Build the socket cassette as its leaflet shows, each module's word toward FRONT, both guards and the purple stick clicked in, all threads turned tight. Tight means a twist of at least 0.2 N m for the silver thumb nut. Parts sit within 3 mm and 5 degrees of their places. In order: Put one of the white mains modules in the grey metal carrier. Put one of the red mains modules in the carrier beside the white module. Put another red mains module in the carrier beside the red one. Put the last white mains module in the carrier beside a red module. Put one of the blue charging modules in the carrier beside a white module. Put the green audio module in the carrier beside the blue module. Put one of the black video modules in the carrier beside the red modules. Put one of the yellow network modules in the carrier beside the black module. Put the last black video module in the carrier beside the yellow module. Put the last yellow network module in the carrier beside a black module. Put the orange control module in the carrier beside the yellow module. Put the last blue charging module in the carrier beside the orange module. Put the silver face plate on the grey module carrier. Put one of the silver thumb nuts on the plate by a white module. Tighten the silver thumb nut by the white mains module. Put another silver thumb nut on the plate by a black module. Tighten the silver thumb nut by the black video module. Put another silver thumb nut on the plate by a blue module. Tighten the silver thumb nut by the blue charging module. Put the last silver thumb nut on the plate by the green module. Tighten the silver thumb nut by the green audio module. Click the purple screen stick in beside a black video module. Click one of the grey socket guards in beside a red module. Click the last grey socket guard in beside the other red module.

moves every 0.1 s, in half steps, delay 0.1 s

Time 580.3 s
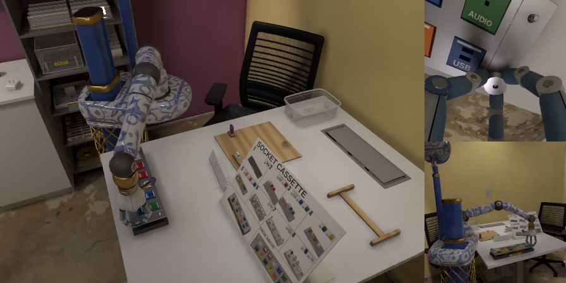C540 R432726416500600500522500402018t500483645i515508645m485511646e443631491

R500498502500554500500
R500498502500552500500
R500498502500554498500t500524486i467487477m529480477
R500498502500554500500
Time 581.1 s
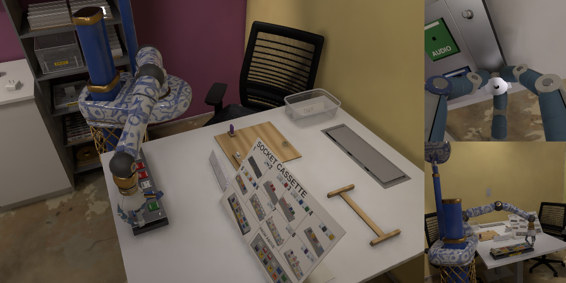C540 R433726417500600500446500416019t500484645i518503645m490515645e447633491

R500498500500526500500i462496476m524470475
R500498500500520500500
R500500500500496500500i461498476m521468476
hold
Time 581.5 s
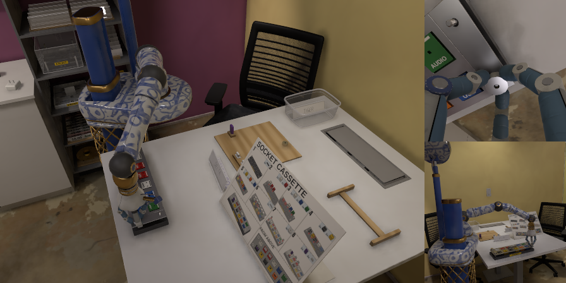C540 R433726416500600500438501421019t500484645i518504645m490516645e447634491

Rt501523486i461499476m520467477
hold
Rt501524485i466490477m521468476
Rt501517491i479490487m515477486
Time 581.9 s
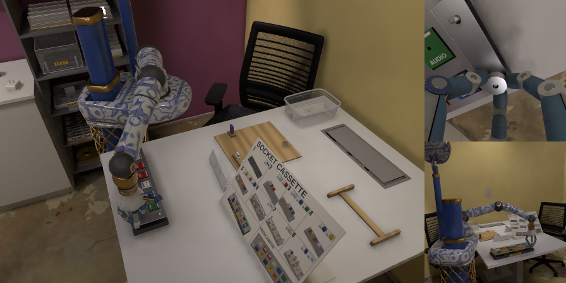C540 R432726416500600500440501420019t500483645i512514645m489514645e447634491

Rt500504498i495497498m504494498
Rt500499500i501500500m500501500
Rt500499500i501500500m499501500
R500500502t500498500i501501500m498500500
Rt500498500i501501500m498500500
Rt500492500i507502500m492501500
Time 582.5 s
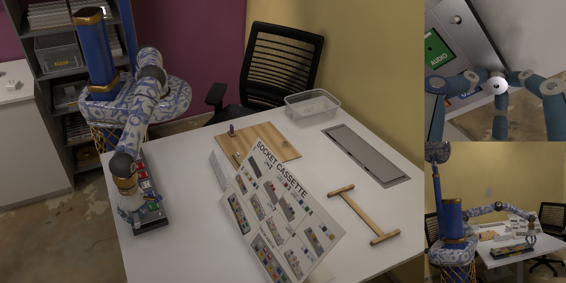C540 R432726417500600500440501420025t500480646i515515646m487517646e447634491

Rt500493501i509501500m489501500
Rt500494501i509499500m490499501
Ri505499501m494498501
R500496500i502499500
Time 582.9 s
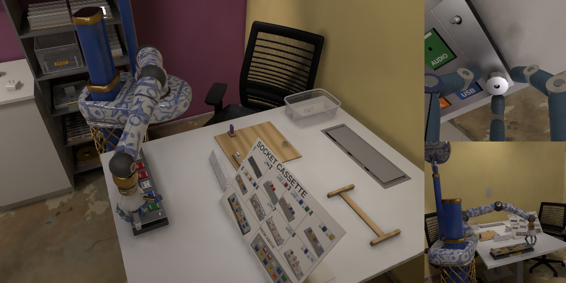C540 R432726417500600500440501420039t500473646i524515646m477516646e447634491

R500490500t500499500i500499500m499498500
R504478503500498500500
R515464510500494500500
R529452523500488500500
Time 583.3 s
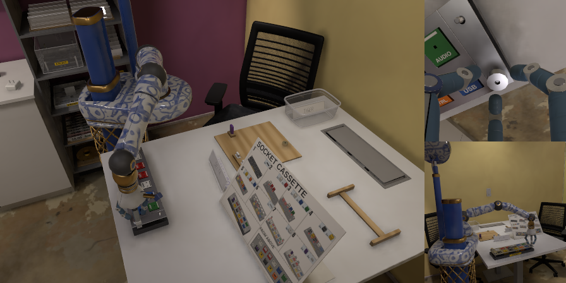C540 R434721417500600500441501419040t500472646i524514646m476514646e448630492

R551446538500480500500
R573444553500472500500
R589450566502466500500
R602456576502462502500
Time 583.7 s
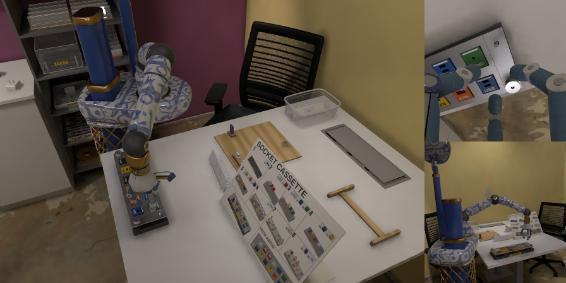C540 R448710428501600500458500409040t500472646i524514646m476514646e458614502

R607462579502462502500
R607462579502462500500
R607462579502460500500
R607460579502460500500
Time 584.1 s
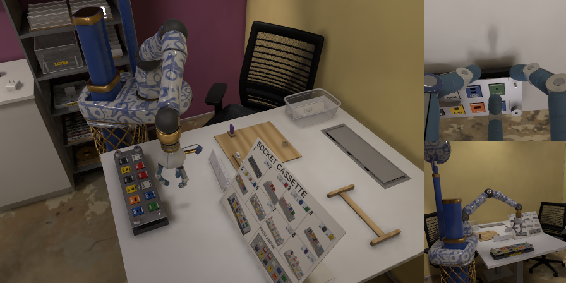C540 R470702444500600500485500401040t500472646i524514646m476514646e468601517

R609460579502460500500
R607462579502462502500
R607462579502462502500e528474565
R607464579500462500500
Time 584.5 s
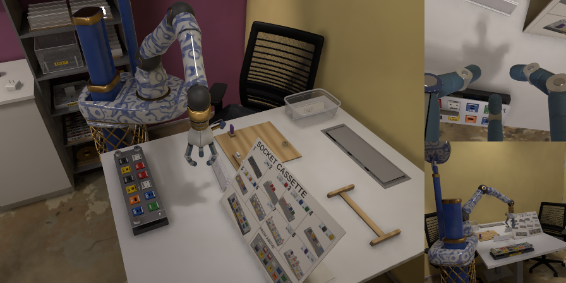C540 R493694461500600500514500401040t500472646i524514646m476514646e474593531

R607470579500460500500
R607476579502460500500
R609484581502462500500
R609496579502462500500
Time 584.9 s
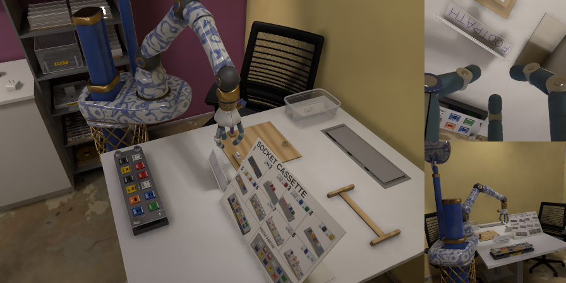C540 R516689478500600500542500409040t500472646i524514646m476514646e478591542

R607510579502462500500
R604524576500462500500
R602540576500460498500
R600550574500460498500
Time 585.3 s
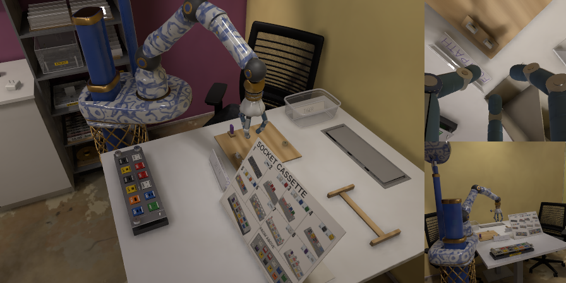C540 R539693495499600500566500425040t500472646i524514646m476514646e487596547

R598558573500462498500
R598560572500462498500
R598562573502462498500
R595562571502462498500
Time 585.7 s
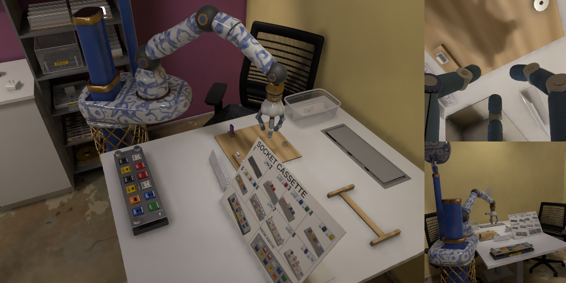C540 R559706510499600500584501446040t500472646i524514646m476514646e498609550

R589564566500464498500
R575562555500470498500
R560558543500478498500
R540550527500486498500
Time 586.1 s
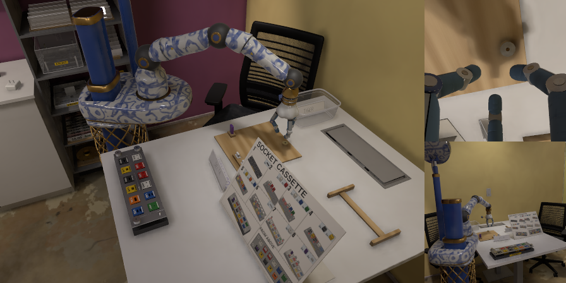C540 R576719523499600500594501467040t500472646i524514646m476514646e507626553

R520536514500492498500
R506522503
R502510498
hold
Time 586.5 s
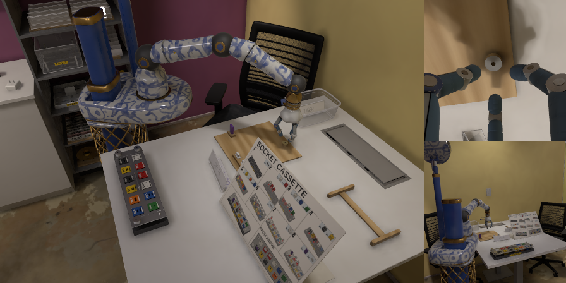C540 R578725525499600500595501470040t500472646i524514646m476514646e508632553

hold
R498504500
R496512502
R497520504500498498500
